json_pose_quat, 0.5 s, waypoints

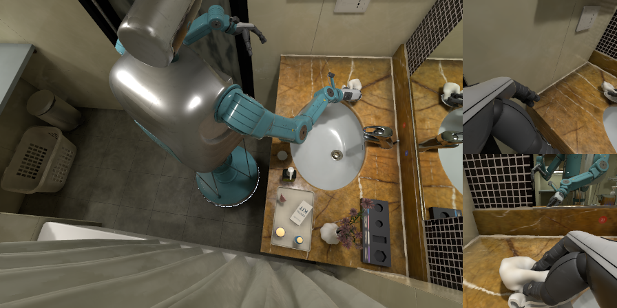R 625 -404 834, 70 12 -71, 27 -96 10, 10, tips 17 29 125, 21 52 126, 5 57 124. L 456 32 1031, -11 -71 -70, -96 -9 25, 96, tips 15 12 123, 21 -106 124, 4 -106 125. Base. Camera -183 -481 1880, 18 31 -93, 62 -77 -13
{"right": {"position": [0.625, -0.404, 0.834], "rotation": [0.007, -0.913, -0.146, -0.382], "gripper": 0.010, "thumb": [0.017, 0.029, 0.125], "index": [0.021, 0.052, 0.126], "middle": [0.005, 0.057, 0.124]}, "left": {"position": [0.456, 0.032, 1.031], "rotation": [0.334, 0.712, -0.586, 0.196], "gripper": 0.096, "thumb": [0.015, 0.012, 0.123], "index": [0.021, -0.106, 0.124], "middle": [0.004, -0.106, 0.125]}, "base": [0.000, 0.000, 0.000]}

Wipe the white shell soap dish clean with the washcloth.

{"right": {"position": [0.615, -0.427, 0.828], "rotation": [0.009, -0.914, -0.147, -0.378], "gripper": 0.000, "thumb": [0.019, 0.066, 0.109], "index": [0.018, 0.025, 0.112], "middle": [0.004, 0.048, 0.120]}}
